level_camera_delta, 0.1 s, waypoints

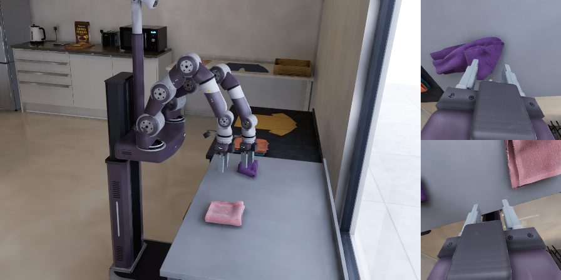R 80 750 1578, -1 100 0, -34 0 -94, 50. L 218 834 1811, 4 100 6, -55 7 -83, 55. Base. Camera 1723, 1 37 93, 100 -4 0

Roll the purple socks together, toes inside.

R500500500 L501546501503511498500 B500500500
